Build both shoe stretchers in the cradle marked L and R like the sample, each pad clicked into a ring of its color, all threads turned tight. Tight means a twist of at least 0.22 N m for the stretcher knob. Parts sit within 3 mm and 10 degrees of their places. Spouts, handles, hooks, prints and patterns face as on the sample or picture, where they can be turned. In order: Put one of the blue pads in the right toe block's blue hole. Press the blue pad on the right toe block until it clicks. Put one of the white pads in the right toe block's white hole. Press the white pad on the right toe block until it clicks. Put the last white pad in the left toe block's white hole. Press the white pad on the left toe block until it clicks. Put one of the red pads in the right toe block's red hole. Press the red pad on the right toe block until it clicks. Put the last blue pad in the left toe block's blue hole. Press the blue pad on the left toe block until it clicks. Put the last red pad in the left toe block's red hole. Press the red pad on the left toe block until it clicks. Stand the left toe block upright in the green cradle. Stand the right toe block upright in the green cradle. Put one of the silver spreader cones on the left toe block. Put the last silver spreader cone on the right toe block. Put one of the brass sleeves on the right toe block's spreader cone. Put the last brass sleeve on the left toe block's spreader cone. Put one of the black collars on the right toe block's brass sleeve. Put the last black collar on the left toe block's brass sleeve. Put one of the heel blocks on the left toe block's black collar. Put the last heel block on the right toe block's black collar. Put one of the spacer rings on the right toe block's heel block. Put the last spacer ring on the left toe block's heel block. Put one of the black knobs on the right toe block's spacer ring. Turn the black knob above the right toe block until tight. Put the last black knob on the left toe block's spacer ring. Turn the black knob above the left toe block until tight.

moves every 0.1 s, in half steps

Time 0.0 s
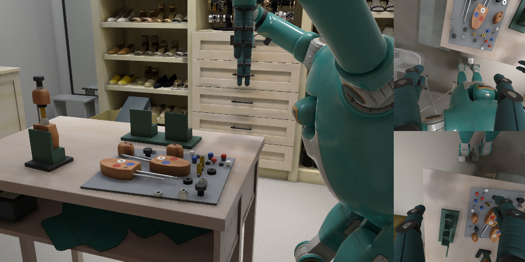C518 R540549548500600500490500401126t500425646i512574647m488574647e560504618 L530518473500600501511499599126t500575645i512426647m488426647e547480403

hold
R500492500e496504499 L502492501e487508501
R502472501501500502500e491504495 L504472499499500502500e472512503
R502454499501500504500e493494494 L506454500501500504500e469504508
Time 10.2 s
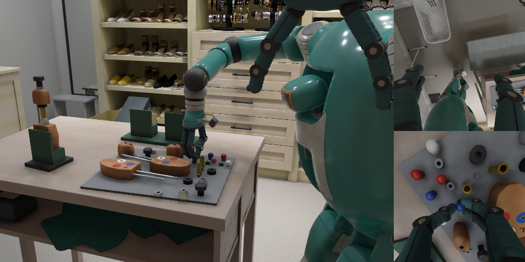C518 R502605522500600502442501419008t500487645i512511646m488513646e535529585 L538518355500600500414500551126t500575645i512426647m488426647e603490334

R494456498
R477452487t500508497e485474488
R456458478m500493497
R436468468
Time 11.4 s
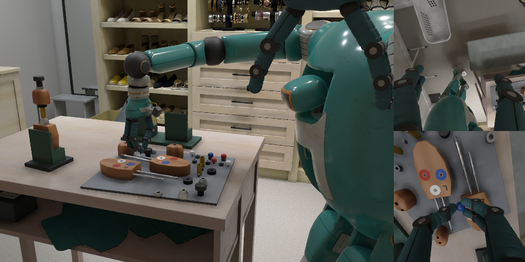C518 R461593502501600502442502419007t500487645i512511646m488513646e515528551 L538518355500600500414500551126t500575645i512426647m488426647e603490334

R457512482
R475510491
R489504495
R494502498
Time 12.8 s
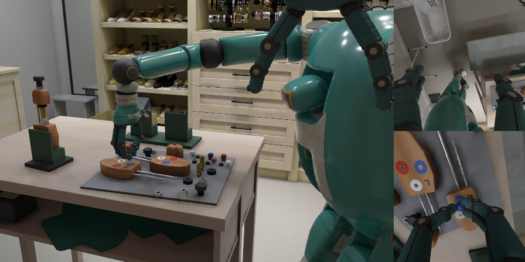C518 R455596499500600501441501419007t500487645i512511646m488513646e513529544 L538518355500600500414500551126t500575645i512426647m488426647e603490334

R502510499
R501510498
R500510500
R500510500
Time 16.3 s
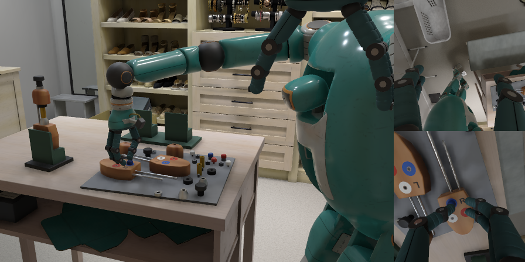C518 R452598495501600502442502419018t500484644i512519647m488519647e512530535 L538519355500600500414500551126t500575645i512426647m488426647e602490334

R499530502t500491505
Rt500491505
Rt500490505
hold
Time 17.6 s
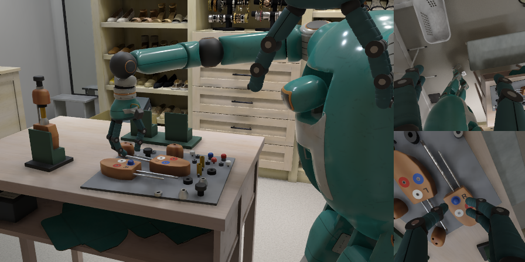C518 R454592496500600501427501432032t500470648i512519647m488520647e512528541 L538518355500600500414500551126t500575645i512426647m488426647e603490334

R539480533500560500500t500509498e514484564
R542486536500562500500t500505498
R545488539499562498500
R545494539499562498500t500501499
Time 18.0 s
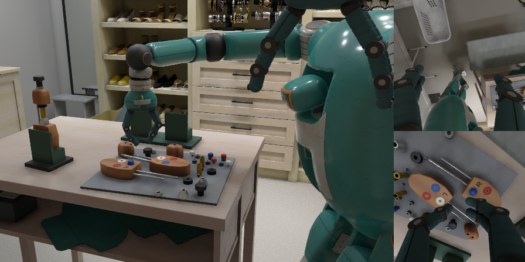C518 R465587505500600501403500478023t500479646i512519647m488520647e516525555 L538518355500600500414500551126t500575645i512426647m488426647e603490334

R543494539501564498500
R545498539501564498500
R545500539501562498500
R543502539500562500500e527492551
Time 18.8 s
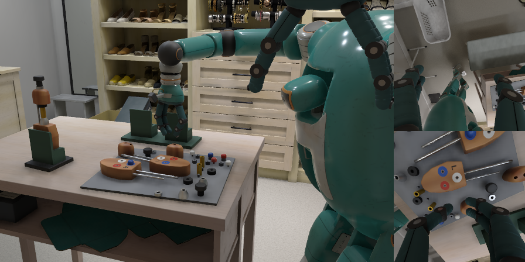C518 R485586522500600501426499568023t500479646i512519647m488520647e529523579 L538518355500600500414500551126t500575645i512426647m488426647e603490334

R543512539501562498500
R543516539500562500500
R542518536500564500500
R540524534501564498500
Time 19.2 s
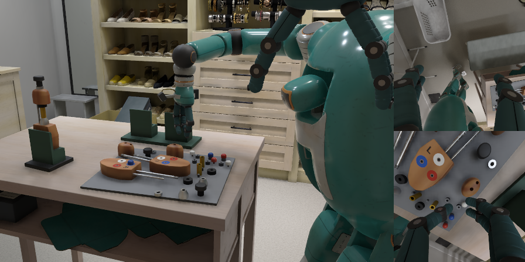C518 R493589529500600501460499592023t500479646i512519647m488520647e537523588 L538518355500600500414500551126t500575645i512426647m488426647e603490334

R535532530501560498500
R527538524500556500500
R517536515500546500500e513504512
R509528506500532500500
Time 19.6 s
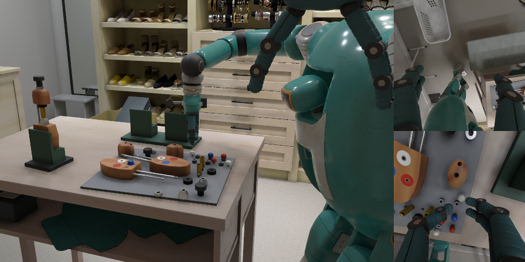C518 R500597534500600501503499600023t500479646i512519647m488520647e543524592 L538518355500600500414500551126t500575645i512426647m488426647e603490334

R501516502500518500500
R500508500500508500500
R500504500
R502504501501502498500
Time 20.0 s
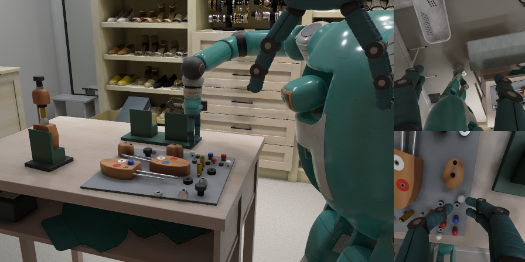C518 R500599534500600501510499600023t500479646i512519647m488520647e543525592 L538518355500600500414500551126t500575645i512426647m488426647e603490334

R500502500
R500500500500500500500
R500500500
hold
hold
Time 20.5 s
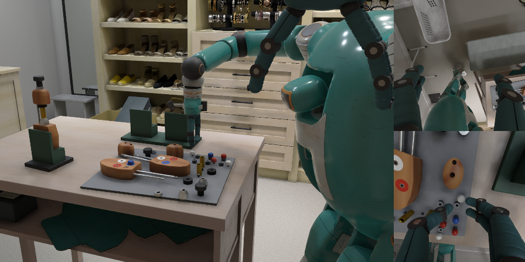C518 R500599534500600501510499599023t500479646i512519647m488520647e543525592 L538518355500600500414500551126t500575645i512426647m488426647e603490334

R498512501
R497522503
R497530503502498501500
R499532502
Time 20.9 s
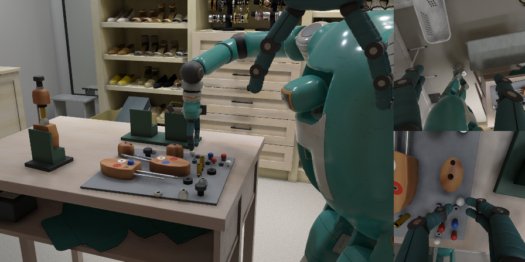C518 R500602535501600502510498599023t500479646i512519647m488520647e543527592 L538518355500600500414500551126t500575645i512426647m488426647e603490334

R500528500
R500520500
hold
hold
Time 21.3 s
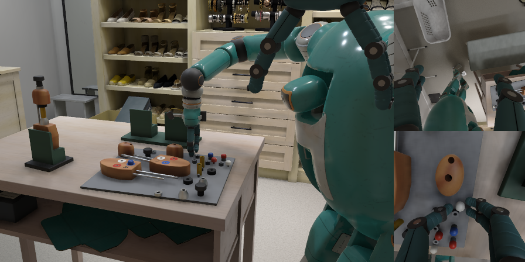C518 R500607535500600502509498600023t500479646i512519647m488520647e542530591 L538518355500600500414500551126t500575645i512426647m488426647e603490334

hold
Rt500505500i500494500m500494500
hold
Rt500505500i500494500m500494500
Rt500505500i500494500m500494500
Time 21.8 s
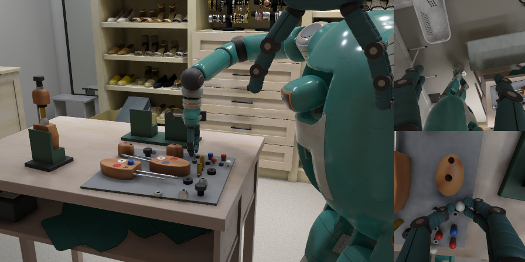C518 R500607535500600502509498600014t500483646i512515647m488515647e542530591 L538518355500600500414500551126t500575645i512426647m488426647e603490334

Rt500505500i500494500m500494500
Rt500500499i500494500m500499500
Rt500503498i500497498m500497498
Rt500507497i500496497m500494497
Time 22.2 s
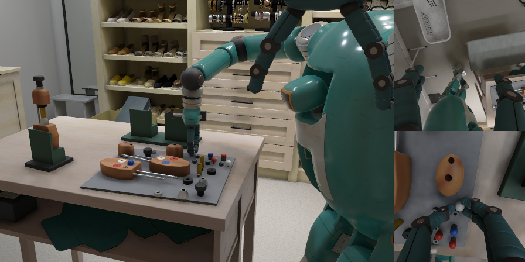C518 R500607535500600502509498600010t500484646i512511648m488513648e542530591 L538518355500600500414500551126t500575645i512426647m488426647e603490334

Rt500511496i500495497m500493497
Rt500509497i500496498m500495498
hold
Ri500495498m500494498
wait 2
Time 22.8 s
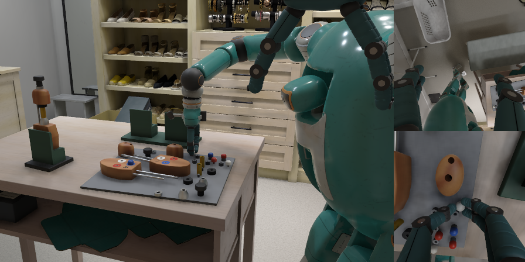C518 R500607535500600502509498600008t500486645i512511647m488512647e542530591 L538518355500600500414500551126t500575645i512426647m488426647e603490334

R501490498
R501474498498502501500t500508497i500494498
R498454499m500493498
R493440496500498500500
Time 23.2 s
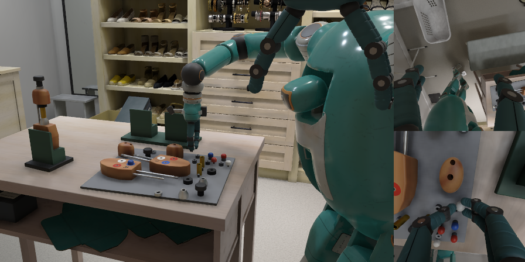C518 R499602535500600501510499599008t500486645i512511647m488512647e543527592 L538518355500600500414500551126t500575645i512426647m488426647e603490334

R475436485501494498500t500509497
R454442471501494498500m500493497
R433460459500494500500
R419478449500492500500
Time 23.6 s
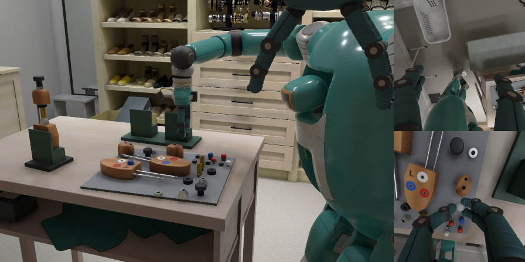C518 R490590529500600501506499600008t500486646i512511647m488512647e536525586 L538518355500600500414500551126t500575645i512426647m488426647e603490334

R413494445500492500500t500509496i500493497m500492497e438508425
R411506445500492500500t500510496
R410512444499492502500
R411518445501492502500
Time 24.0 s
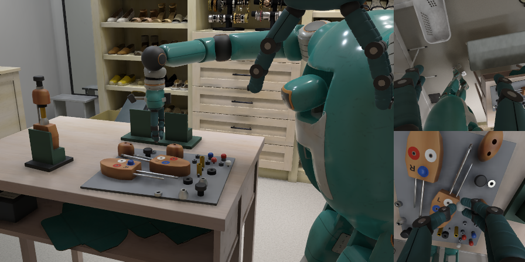C518 R470590517501600501500499600008t500486645i512511646m488512647e522527568 L538518355500600500414500551126t500575645i512426647m488426647e603490334

R413518447501492502500
R418520451499492502500
R434518459499494502500
R454514473
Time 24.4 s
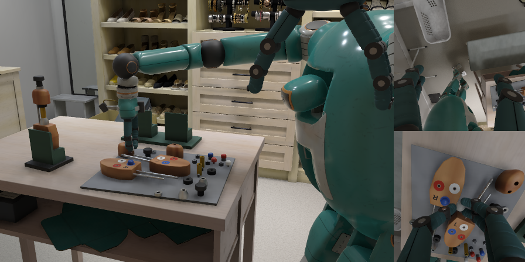C518 R454594508501600501494499600008t500486645i512511646m488512647e514530547 L538518355500600500414500551126t500575645i512426647m488426647e603490334

R473508486499498502500
R487504494
R495502496
hold
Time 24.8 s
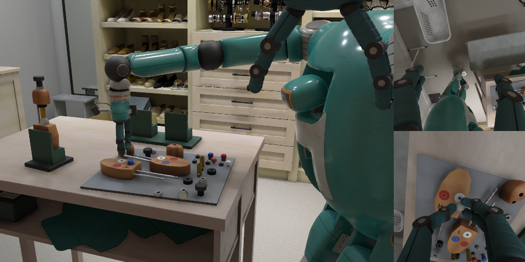C518 R449595505501600501493499600008t500486645i512511646m488512647e513530541 L538518355500600500414500551126t500575645i512426647m488426647e603490334

R498500499
hold
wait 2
R500502500
R498504499502500501500
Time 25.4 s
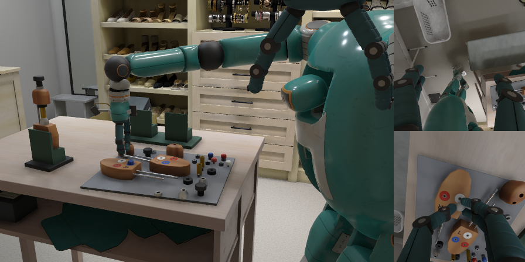C518 R449595505500600501493499600008t500486645i512511646m488512647e513530540 L538518355500600500414500551126t500575645i512426647m488426647e603490334

R496506499
R494506498
R494506498
R496508501
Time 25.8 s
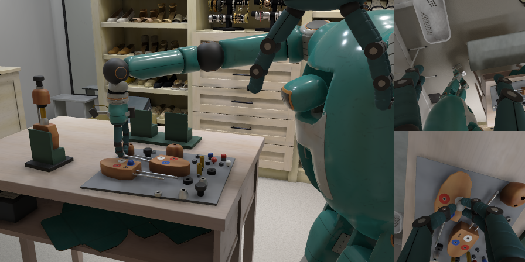C518 R447597504500600502493498600008t500486645i512511646m488512647e513531538 L538518355500600500414500551126t500575645i512426647m488426647e603490334

R498508501
R500510500
R500510500
R500510500
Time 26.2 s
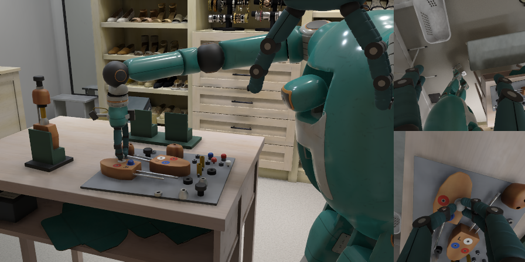C518 R447599505500600502493498600008t500486645i512511646m488512647e513531538 L538518355500600500414500551126t500575645i512426647m488426647e603490334

R500510500
R500508500i500494498
hold
hold
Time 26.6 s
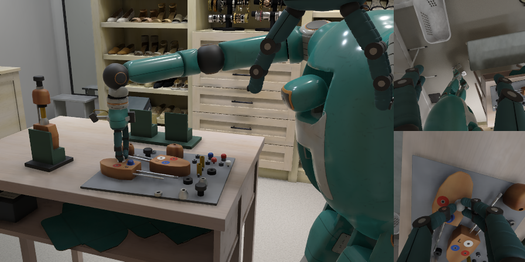C518 R447600505500600502493498600008t500486645i512511647m488512647e513532537 L538519355500600500414500551126t500575645i512426647m488426647e603490334

R500500500
hold
hold
R500500500500496500500t500505498i500497499m500496499
R500500500500494500500t500499500i500499500m500499500
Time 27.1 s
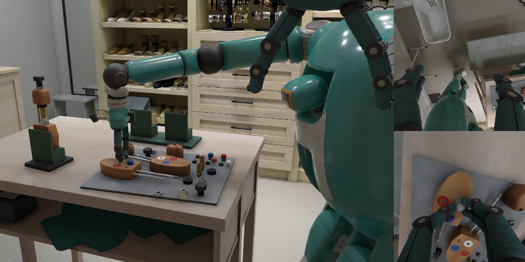C518 R447600505500600502492498600008t500486645i512511647m488512647e513532537 L538518355500600500414500551126t500575645i512426647m488426647e603490334

Rt500498500i500502500m500501500
Rt500497500i500503500m500503500
R500492500500502500500t500497500i500504500m500504500
R499482502500504500500t500496500i500507500m500506500
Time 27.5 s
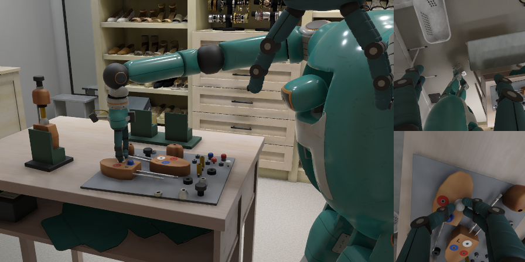C518 R447600505500600502491498600014t500483646i512514647m488515647e513532537 L538518355500600500414500551126t500575645i512426647m488426647e603490334

R498478508i500505500
R498482514m500502500
R499490520
R500498523
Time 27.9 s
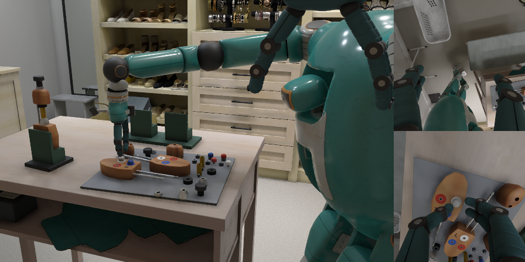C518 R447596508500600502492498600021t500480646i512518647m488519647e513530540 L538518355500600500414500551126t500575645i512426647m488426647e603490334

R500508516
R498514506
R498518499
R499518498e499502496
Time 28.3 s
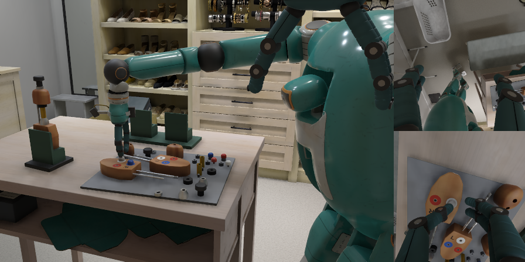C518 R447598509500600502492498600021t500480646i512518647m488518647e513531541 L538518355500600500414500551126t500575645i512426647m488426647e603490334

R500522500e499504496
R500524500t500501500
R499528502
R499530504
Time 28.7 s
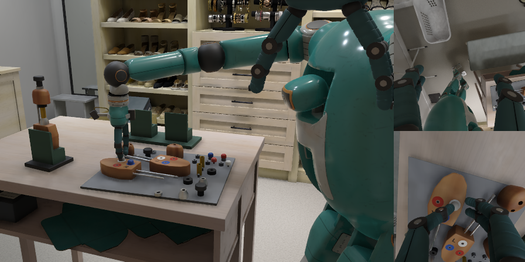C518 R447600508500600501492499600018t500483644i512518647m488518647e513532539 L538518355500600500414500551126t500575645i512426647m488426647e603490334

R500528506t500497502
R500526508t500495503
Rt500494504
hold
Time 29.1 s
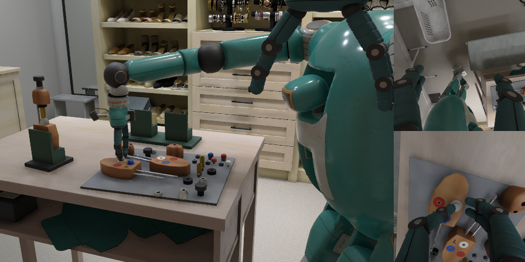C518 R447600507500600500492500600017t500484643i512518647m488518647e513532539 L538519355500600500414500551126t500575645i512426647m488426647e602490334

Rt500491505i500501500m500501500
R501514511t500490505
R503502513504500499500t500490505
R503482511504494499500t500490504
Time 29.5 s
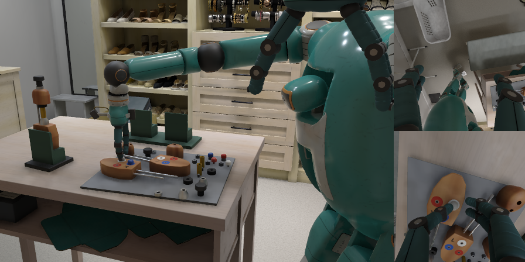C518 R447599509500600501492499600022t500480646i512519647m488519647e513532541 L538519355500600500414500551126t500575645i512426647m488426647e602490334

R511462507502484499500
R526454503502464501500t500497501
R543460503502448501500t500504498
R557476505501442498500t500506497e515484560
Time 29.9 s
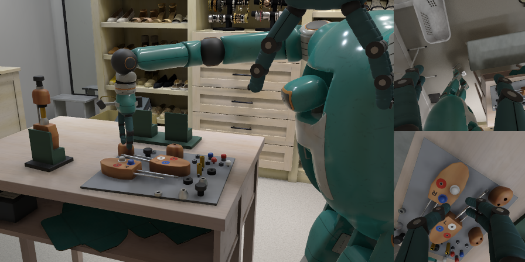C518 R454590510499600502462498592027t500475647i512519647m488519647e514528549 L538518355500600500414500551126t500575645i512426647m488426647e603490334

R562486507501440498500e519486561
R565494505501438498500
R567498506501438498500
R567502506501438498500
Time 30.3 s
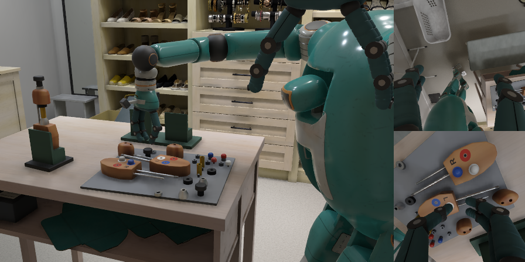C518 R468589511499600502424498565023t500479645i512519647m488519647e519526562 L538518355500600500414500551126t500575645i512426647m488426647e603490334

R565502505501438498500
R565504503499438498500
R567506504499440498500
R565506505501440498500e520492534
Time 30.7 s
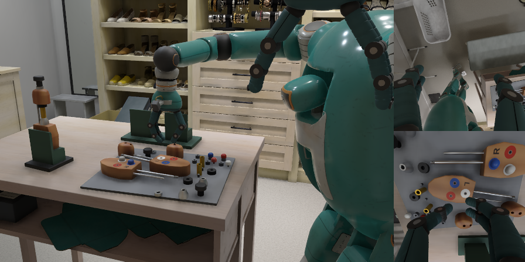C518 R483589511499600502403499523023t500479645i512519647m488519647e524526571 L538518355500600500414500551126t500575645i512426647m488426647e603490334

R564508507501438498500e519490530
R565508505501438498500
R567510506501438498500
R567512506501438498500
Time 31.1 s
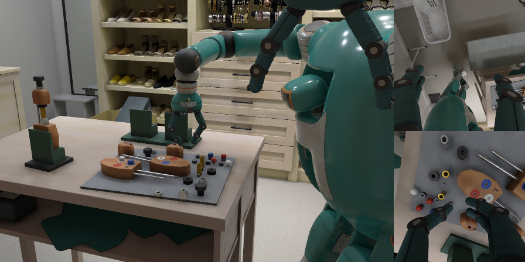C518 R497591512499600502403500475023t500479645i512519647m488519647e528524578 L538518355500600500414500551126t500575645i512426647m488426647e603490334

R565510505501438498500
R565510505501438498500
R565514505501438498500
R565514505500440500500
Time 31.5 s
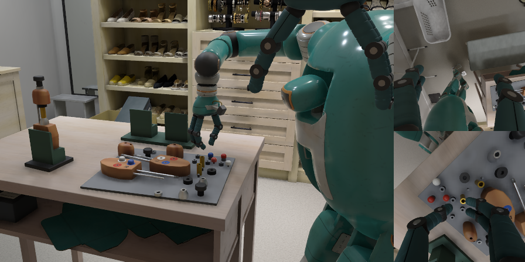C518 R512593513499600502426501433023t500479645i512519647m488519647e532525583 L538518355500600500414500551126t500575645i512426647m488426647e603490334

R563516505500440500500e513496514
R561518504501440498500
R555518503501444498500
R543518503501456498500
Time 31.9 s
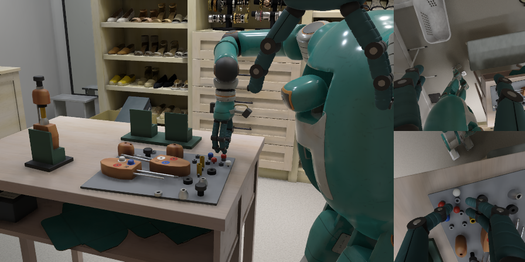C518 R525597514499600501461501408023t500479645i512519647m488519647e535525585 L538518355500600500414500551126t500575645i512426647m488426647e603490334

R528516504501468498500
R514512502500482500500
R506508502500492500500
hold
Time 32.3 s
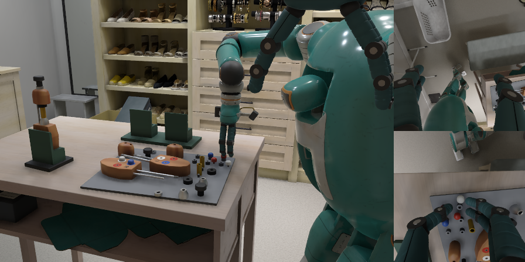C518 R528599514499600502473501404023t500479645i512519647m488519647e536526586 L538518355500600500414500551126t500575645i512426647m488426647e603490334

R500502500
R498502499500500500500
hold
R500500500
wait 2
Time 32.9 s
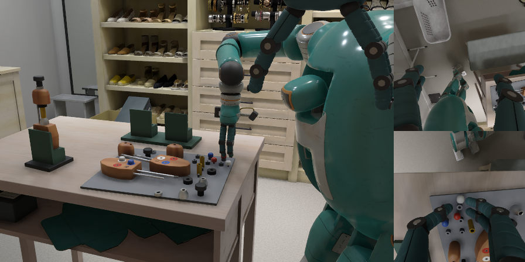C518 R527599514499600502473501404023t500479645i512519647m488519647e536526586 L538518355500600500414500551126t500575645i512426647m488426647e603490334

R501510498
R502522499
R502530499499502498500
R500530500
